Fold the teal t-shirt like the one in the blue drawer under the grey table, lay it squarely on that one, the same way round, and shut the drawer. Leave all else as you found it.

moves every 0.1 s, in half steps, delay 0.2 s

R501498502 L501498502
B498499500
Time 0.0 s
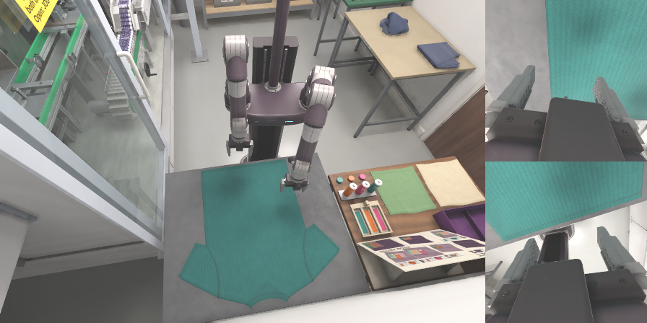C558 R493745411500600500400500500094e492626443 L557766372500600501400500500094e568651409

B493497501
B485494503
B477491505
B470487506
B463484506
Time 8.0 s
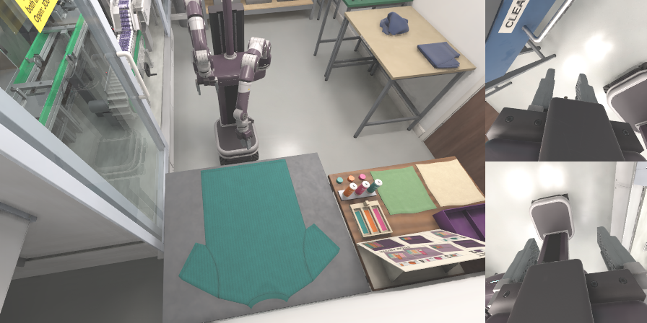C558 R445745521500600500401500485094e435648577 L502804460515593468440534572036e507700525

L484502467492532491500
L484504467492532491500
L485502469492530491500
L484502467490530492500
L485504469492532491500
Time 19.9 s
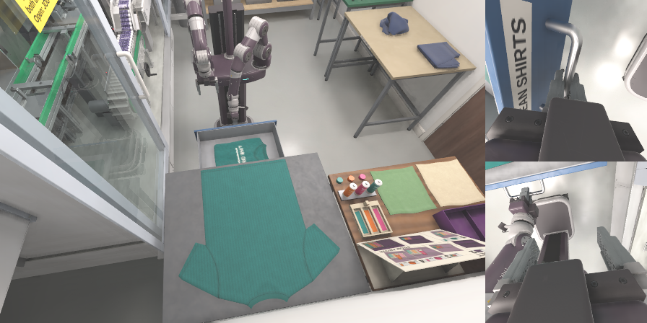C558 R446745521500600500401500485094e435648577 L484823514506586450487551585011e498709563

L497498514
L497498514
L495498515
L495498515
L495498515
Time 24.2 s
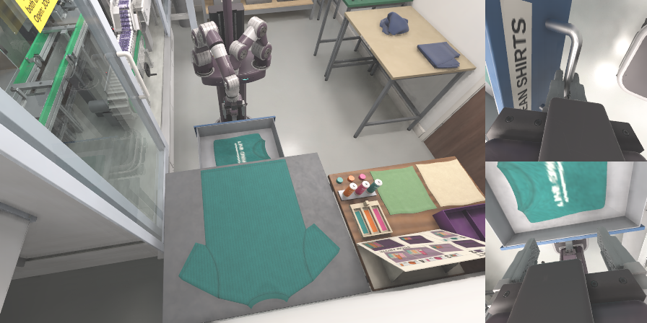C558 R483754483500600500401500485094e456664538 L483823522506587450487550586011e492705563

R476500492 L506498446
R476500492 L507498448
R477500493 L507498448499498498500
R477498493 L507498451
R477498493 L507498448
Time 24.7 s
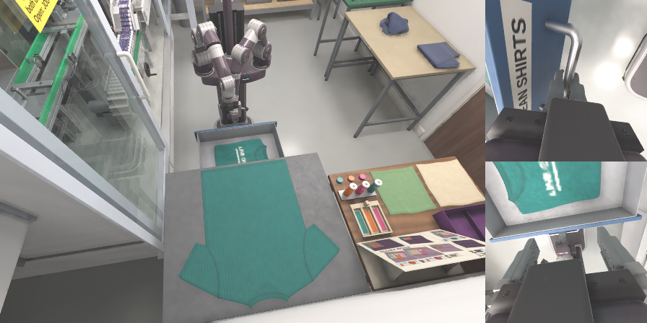C558 R477754481501600500401501485094e454664537 L485823509506587451487549586011e495707555

R479500492 L506498449
R479500492 L507498451
R477498493 L507498448
R477498493 L507498448
R477500493 L507498451
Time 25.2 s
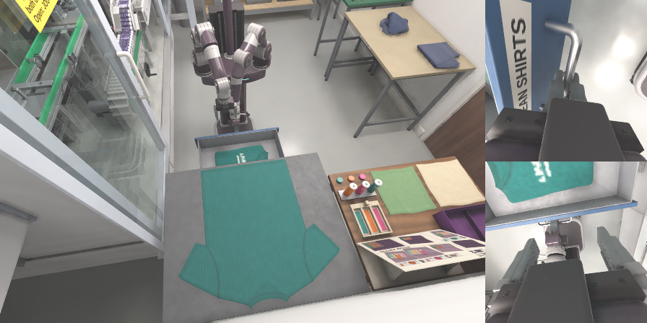C558 R470754478501600500401501485094e451664536 L487823494506587451487549586011e498709547

R480500494 L507498451
R478498495 L506498449
R477498493 L507498451
R477498493 L506498449
R479498492 L507498448
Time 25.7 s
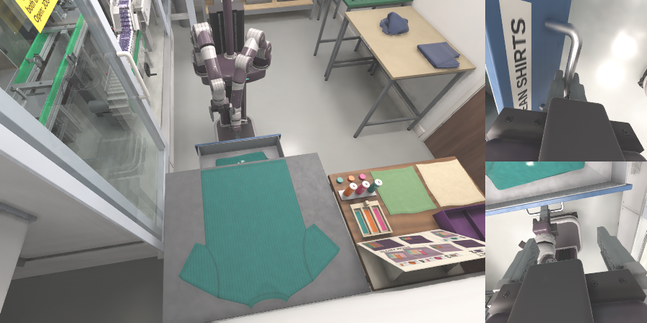C558 R465754477501600500401501485094e448664535 L489823482507587451487549586011e499711538

R480498494 L507498451
R477500493 L507498448
R477500493 L508498450500500500500
R480498494 L507498451
R480498494 L507498451
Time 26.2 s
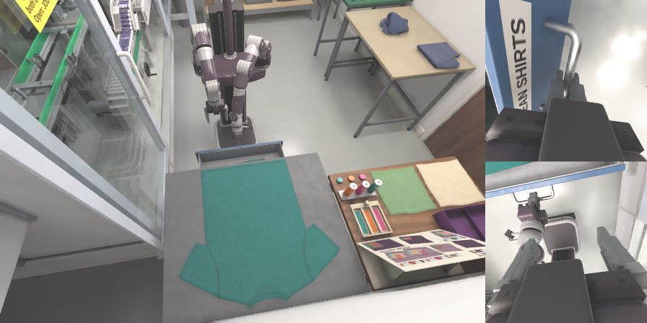C558 R458754474501600500401501485094e446664534 L491823467507587452487549586011e501713529

R478498495 L508498450
R478498495 L507498448497500499500
R479498492 L507498448
R480498494 L509498447
R480500494 L509498447
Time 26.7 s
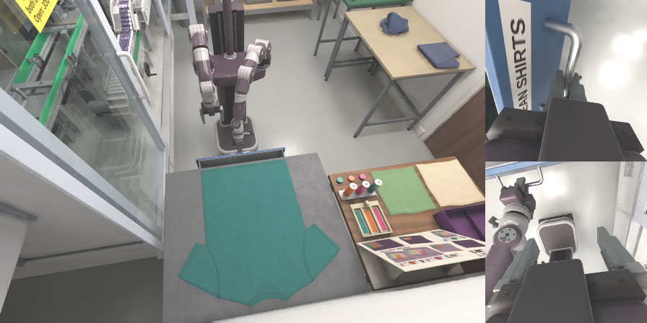C558 R453754473501600500401501485094e443664533 L493823455507587452487548587011e502716522

R480498494 L509498447
R480498494 L509498447
R483498496 L507498458
L503498479
hold
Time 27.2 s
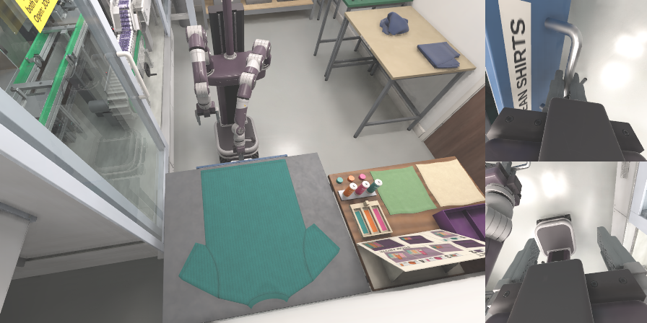C558 R447754471501600500401501485094e441665532 L495823442508588452487548587011e505725519

hold
Re501494494 L501498497e499504498
L501498494
R501500502 L502498489
L502498489
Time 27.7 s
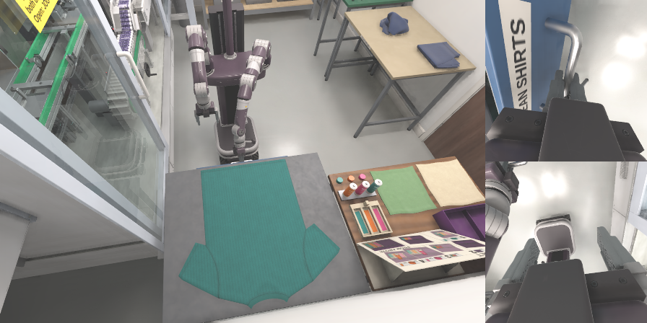C558 R447754471500600500401500485094e441664531 L495823441508587452487549586011e505726518

L502498489
L502498489
L502498489
L502498489
L503498486
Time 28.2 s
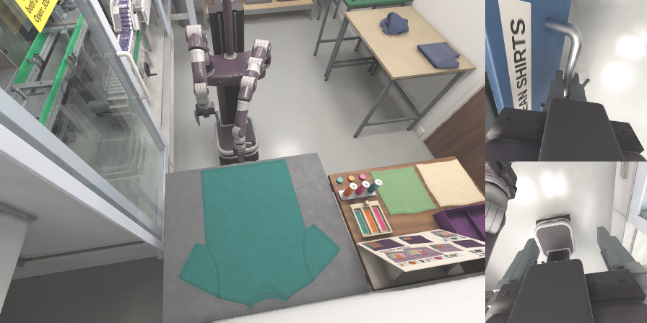C558 R447754471500600500401500485094e441664531 L495823438508587452487549586011e506729518

L503498486
L502498489
L502498489
L502498489
L501498502500500500500
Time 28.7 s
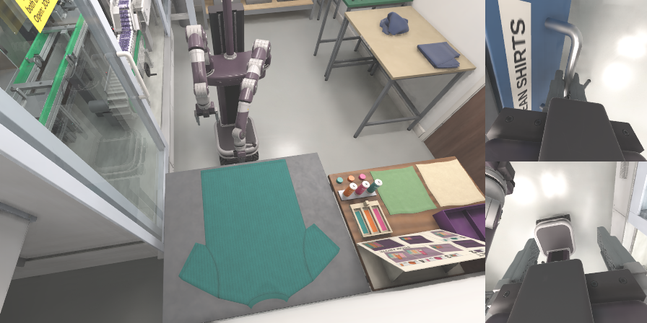C558 R447754471500600500401500485094e441664531 L496823435508587452487549586011e507733519

hold
hold
hold
hold
hold
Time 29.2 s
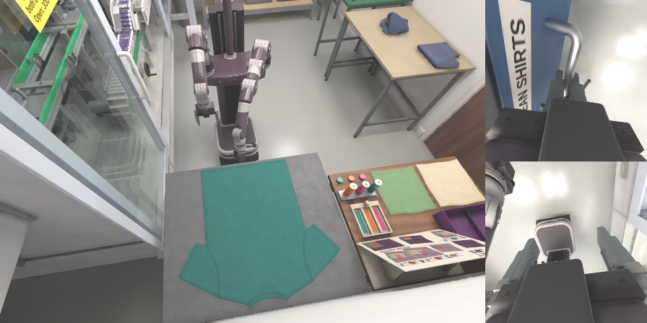C558 R447754471500600500401500485094e441664531 L496823435508587452487549586011e507733519

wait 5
L501498502500500500522
hold
hold
hold
hold
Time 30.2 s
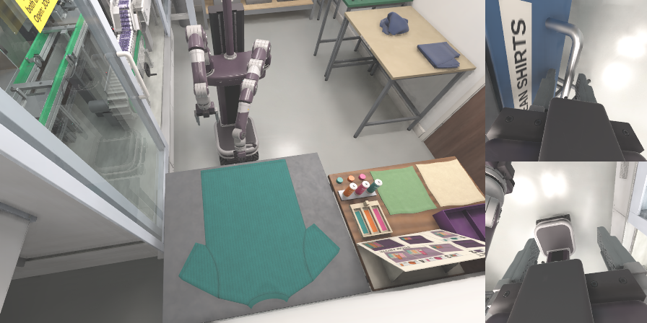C558 R447754471500600500401500485094e441664531 L496823435508587452487548586033e507734519

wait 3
L500498504498500501500
hold
L500496504
hold
hold
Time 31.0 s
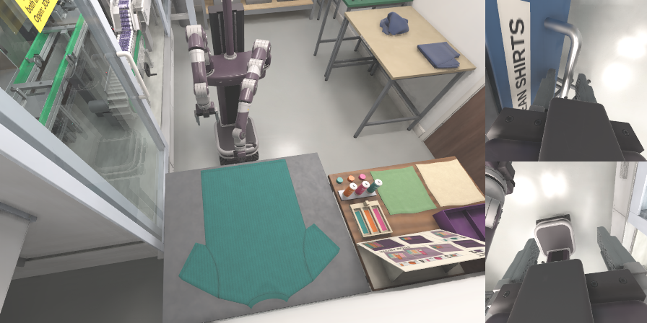C558 R447754471500600500401500485094e441664531 L496823435507587452487549586033e507733518

L500466522
L498436542
R500496504500504500500 L502430556502494503500
R499498506500506500500 L511444566506484506500
R499498506500508500500 L522458576509476506500
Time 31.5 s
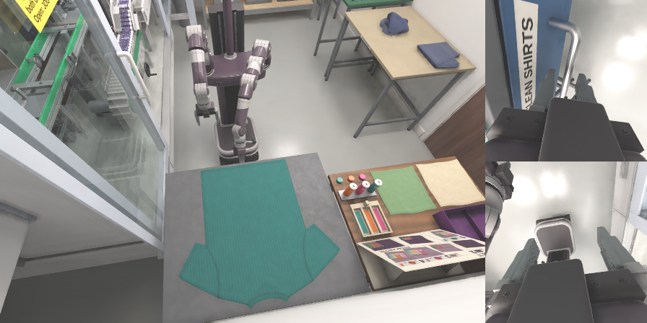C558 R447754471500600500401501485094e441663531 L495815441507587451486549586033e506715519

R499498506500512500500 L530468581513472509500
R499498506498514501500 L533472581514470510500
R498498508498512501500 L532472584514468510500
R498498508500512500500 L532472584515468509500
R497498507500512500500 L532474584515470509500
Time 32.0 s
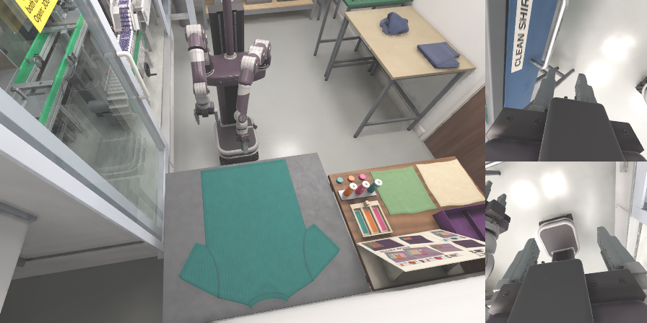C558 R446754472500600500400500495094e440663532 L501804460510591461463540583033e507694524

R499498506500512500500 L532474584514470510500
R499498506500512500500 L529474583513470509500
R497498507500512500500 L529472583513468509500
R497498507500514500500 L530472585514468510500
R498498508500512500500 L531472582514470510500
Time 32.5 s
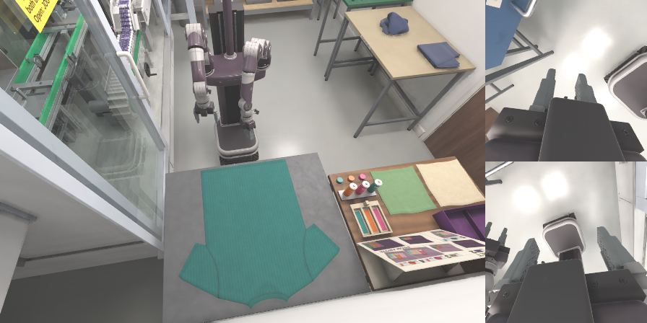C558 R446754473500600500400500507094e440662533 L509797481511596474437527573033e512680531

R500498507500512500500 L529472583514470510500
R499498506500512500500 L529472583514468510500
R497498507498512501500 L528474582514468510500
R497500507498512501500 L528474582514470510500
R497498507500512500500 L526472583514470510500
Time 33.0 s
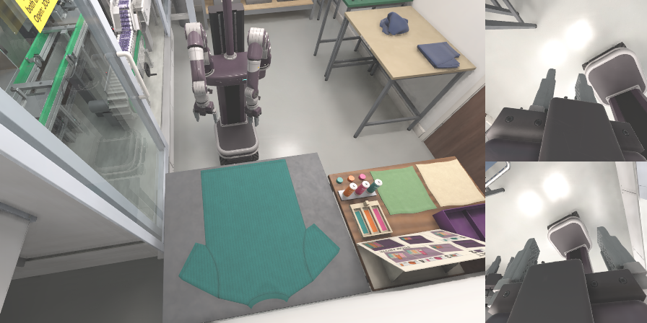C558 R445754474501600500402501519094e440662534 L516789502507599487417513554033e518668539

R499498506500514500500 L528470582514468510500
R499498506500512500500 L526472574513472509500
R499498506500506500500 L514482548510482505500
L505494518
hold
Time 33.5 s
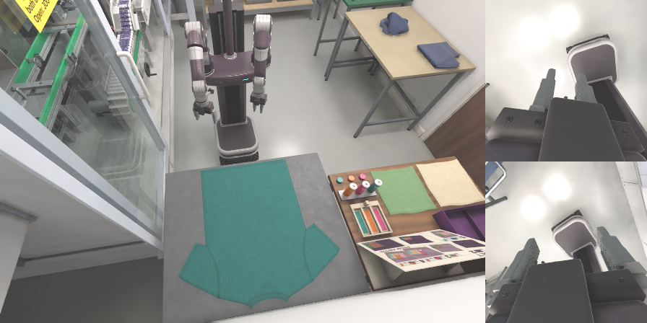C558 R444754475500600500404500530094e439661535 L523782522500600498405501531033e525659549

L501500502500500500500
hold
hold
hold
hold
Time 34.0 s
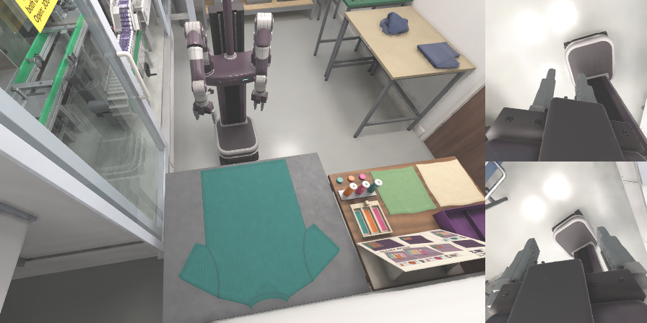C558 R444754475500600500404500530094e439661535 L523782523500600500405500530033e525659549

hold
L500500500
hold
hold
hold
R501494502 L501494502
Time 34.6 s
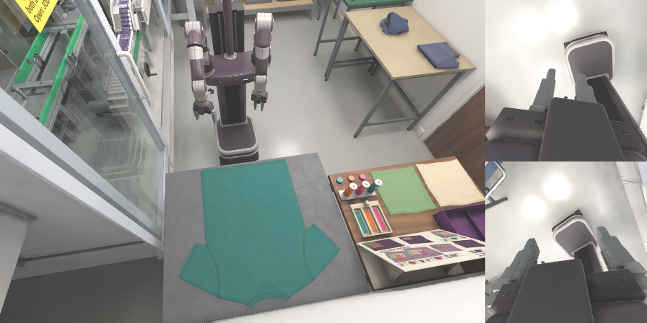C558 R444754475500600500404500530094e439661535 L523782523500600500405500530033e525659548

R501482502e501482497 L501482502e499484498
R501466502e501464497 L499466503e500468496
R499452503e501454497 L499452503e499454498
R499444503e501452502 L499446503e500450504
R499444503e501454502 L501446502e502452506
R501450502e500458500 L501452502e501456502
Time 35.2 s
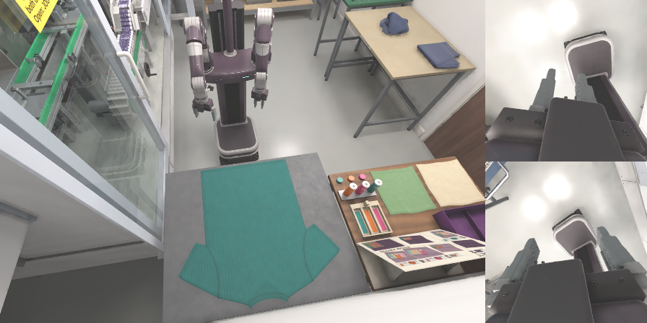C558 R444746475500600500404500530094e439652535 L523774523500600500405500530033e525650549

R501456502e501458497 L500456500e499458498
R501462502e501460494 L500462500e499462491
R499478503e500472493 L499478503e500474488
hold
hold
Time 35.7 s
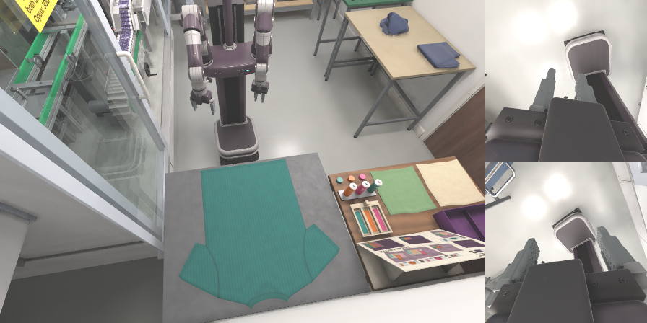C558 R444734475500600500404500530094e439641535 L523762522500600500405500530033e525639548

hold
L501496502
hold
R501498502 B502500501
B506499503
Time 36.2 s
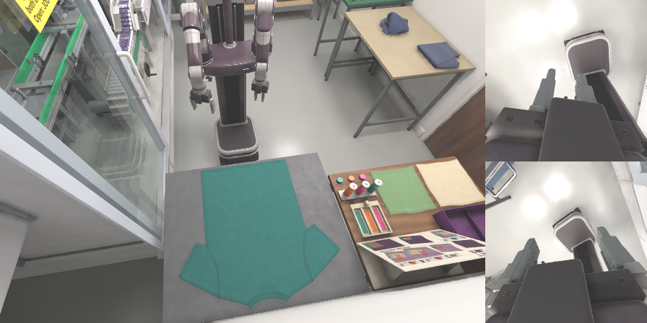C558 R444734475500600500404500530094e439641535 L523762523500600500405500530033e525639548

B513498505
B520498508
B527497511
B533497514
B539496516
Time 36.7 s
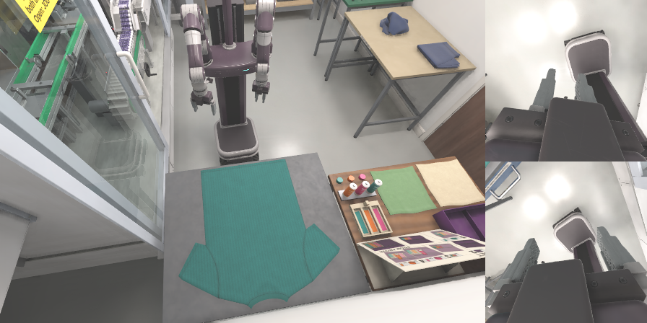C558 R447734469500600500404500528094e442641525 L525762517500600499404500528033e527639541

B545496519
B550495521
B554495523
B559494525
B562494526
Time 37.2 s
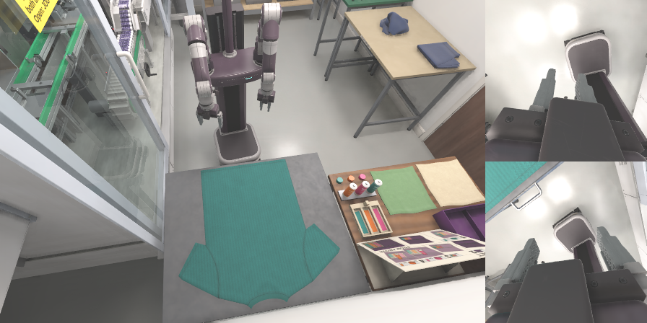C558 R458734443500600500402500521094e449641498 L532762497500600499402500521033e533639520

B565494527
B566494528
B567494528
B567494528
B568494529
